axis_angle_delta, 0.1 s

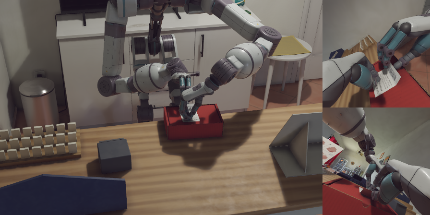R 680 8 899, 82 -7 -57, 56 -12 82, 23, tips 21 37 152, 30 80 155, 6 81 155. L 764 4 874, 1 -6 -100, 6 100 -6, 0, tips 17 -59 150, 29 -62 153, 6 -64 154. Base. Camera 2258 -397 1902, -83 15 -54, 18 98 0

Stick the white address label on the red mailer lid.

right position: 0.2 0.0 -0.2; rotation: 0.07 1.00 -0.04 0.4; gripper: 2.4; thumb: 0.0 -0.2 0.1; index: 0.0 0.0 0.0; middle: 0.0 0.0 0.0
left position: 0.2 0.1 -1.0; rotation: 0.52 0.84 0.13 0.4; thumb: 0.8 -2.4 -1.1; index: 0.0 1.8 -0.9; middle: 0.1 1.0 -0.5
base: 0.0 0.0 0.0
